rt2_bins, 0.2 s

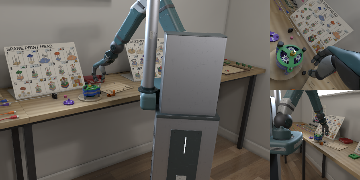R 310 446 88, -1 0 -100, 52 85 0, 24, tips 15 27 124, 24 67 126, 6 66 125. Base. Camera -1191 221 558, 94 1 -33, 2 -100 4

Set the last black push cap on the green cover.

0 133 126 105 128 128 126 190 128 128 128 128 128 128 128 128 128 128 128 128
